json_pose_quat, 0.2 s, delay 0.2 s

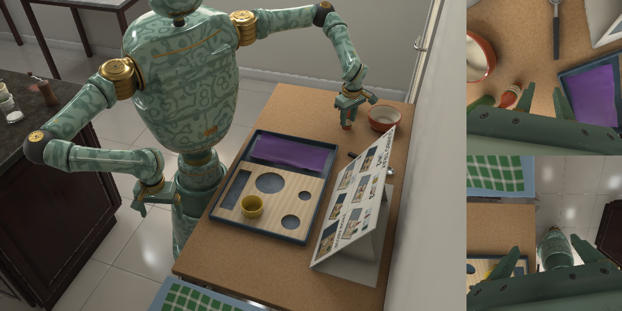R 375 -330 168, 0 -1 -100, -70 -71 0, 100. L 402 442 127, -1 2 -100, -8 -100 -2, 36. Base. Camera 1173 -567 1111, -62 39 -68, 59 80 -8
{"right": {"position": [0.375, -0.330, 0.168], "rotation": [0.003, 0.926, -0.378, 0.003], "gripper": 0.100}, "left": {"position": [0.402, 0.442, 0.127], "rotation": [0.008, -0.999, 0.040, 0.006], "gripper": 0.036}, "base": [0.000, 0.000, 0.000]}

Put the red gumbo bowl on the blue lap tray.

{"right": {"rotation": [0.003, 0.926, -0.378, 0.002]}, "left": {"position": [0.410, 0.538, 0.110], "rotation": [0.011, -1.000, 0.007, 0.002]}}
